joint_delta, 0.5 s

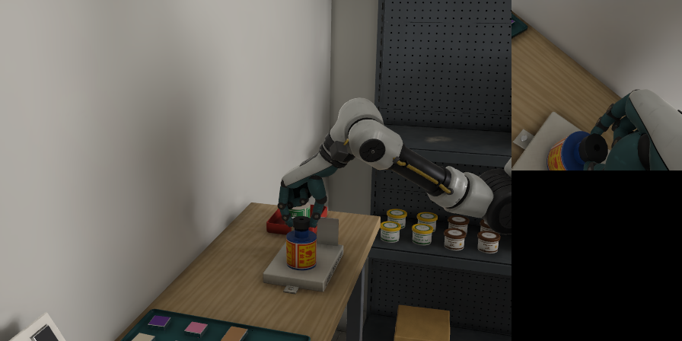R joints 27 12 97 -6 -90 27, 544 -349 113, 0 1 -100, 86 -51 0, 15, tips 9 27 124, 17 67 125, 7 45 62, -10 43 56, -22 41 51. Torso joints 418. Base. Camera 861 738 589, -20 -93 -31, -98 21 -2

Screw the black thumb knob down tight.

R488551527624515395513t501487500i501512500m500500502r500499502l500500501 B500500500
